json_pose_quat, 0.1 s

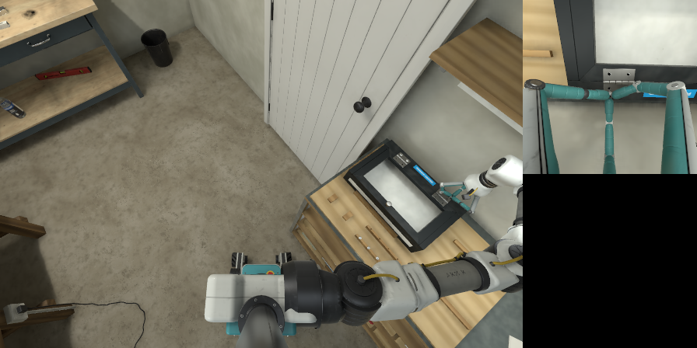R 377 -783 931, 1 0 -100, 99 13 1, 6, tips 0 -8 165, 8 6 167, -9 4 167. Base. Camera 37 -14 1950, 40 1 -92, 1 -100 -1
{"arm": {"position": [0.377, -0.783, 0.931], "rotation": [0.006, 0.661, 0.751, 0.005], "gripper": 0.006, "thumb": [0.000, -0.008, 0.165], "index": [0.008, 0.006, 0.167], "middle": [-0.009, 0.004, 0.167]}, "base": [0.000, 0.000, 0.000]}

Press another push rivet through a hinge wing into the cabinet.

{"arm": {"position": [0.375, -0.783, 0.931], "gripper": 0.013, "thumb": [0.000, 0.008, 0.155], "index": [-0.012, -0.009, 0.152], "middle": [0.016, -0.005, 0.150]}}
